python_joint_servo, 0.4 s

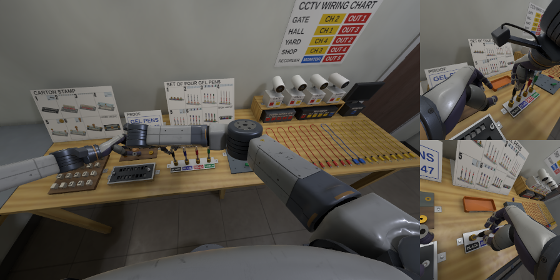R joints 73 -11 -90 70 41 -106 117, 541 120 138, 0 0 -100, 77 -64 0, 17, tips 15 30 124, 24 63 125, 6 61 125, -10 42 59, -21 40 53. L joints 94 71 -127 100 21 23 99, 533 249 175, 3 -73 -68, -92 24 -30, 10, tips 15 -29 124, 15 -64 125, 7 -44 74, -10 -40 66, -21 -39 60. Torso joints 727. Base. Head -7 49. Camera 128 -9 656, 66 -8 -75, -12 -99 0
right.servo_j([1.277, -0.198, -1.567, 1.222, 0.713, -1.852, 2.046])
right.gripper.move(0.017)
right.move_thumb(0.015, 0.030, 0.124)
right.move_index(0.024, 0.063, 0.125)
right.move_middle(0.006, 0.061, 0.125)
right.move_ring(-0.010, 0.042, 0.059)
right.move_little(-0.021, 0.040, 0.053)
left.servo_j([1.634, 1.241, -2.216, 1.741, 0.369, 0.398, 1.735])
left.gripper.move(0.010)
left.move_thumb(0.015, -0.029, 0.124)
left.move_index(0.015, -0.064, 0.125)
left.move_middle(0.007, -0.044, 0.074)
left.move_ring(-0.010, -0.040, 0.066)
left.move_little(-0.021, -0.039, 0.060)
torso.move(0.727)
base.move(0.000, 0.000, 0.000)
head.move(-0.120, 0.849)

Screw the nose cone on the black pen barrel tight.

right.servo_j([1.317, -0.062, -1.625, 1.431, 0.697, -1.643, 1.794])
right.move_thumb(0.015, 0.031, 0.125)
right.move_index(0.023, 0.063, 0.125)
right.move_middle(0.007, 0.063, 0.126)
right.move_ring(-0.010, 0.039, 0.065)
right.move_little(-0.021, 0.040, 0.058)
left.servo_j([1.636, 1.240, -2.216, 1.743, 0.369, 0.394, 1.736])
left.move_middle(0.006, -0.044, 0.073)
